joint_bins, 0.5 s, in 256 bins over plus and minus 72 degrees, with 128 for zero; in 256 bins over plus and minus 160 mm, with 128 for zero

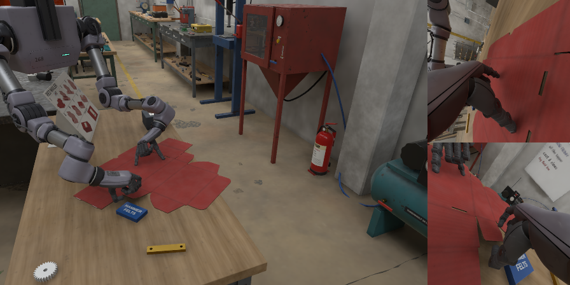R joints 40 5 49 55 -65 -77, 668 -178 798, 22 22 -95, 47 83 30, 27, tips 15 18 109, 24 75 110, 5 43 74, -11 40 66, -27 38 59. L joints 25 -10 75 40 -92 -120, 552 47 796, 42 -28 -86, 48 88 -5, 73, tips 16 13 123, 26 -106 124, 5 -44 74, -11 -40 67, -27 -38 59. Torso joints 456. Base. Camera 1364 -749 1447, -47 76 -45, 85 53 1

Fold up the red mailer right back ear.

125 123 135 122 128 135 72 128 128 128 128 128 128 128 128 128 128 128 128 128 128 128 128 128 128 128 128 128 154 128 127 127 128 128 128 128 128 128 128 128 128 128 128 128 128 128 128 128
